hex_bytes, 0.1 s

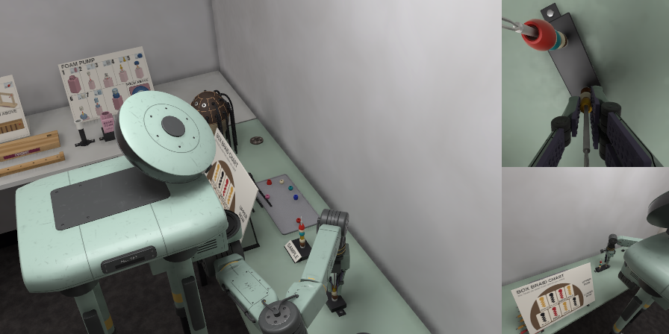R 137 1239 1141, 0 100 0, 100 0 -7, 12. Base. Camera 2096, -5 57 82, 100 9 0

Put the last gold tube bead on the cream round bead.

800800800800800800C25800800800
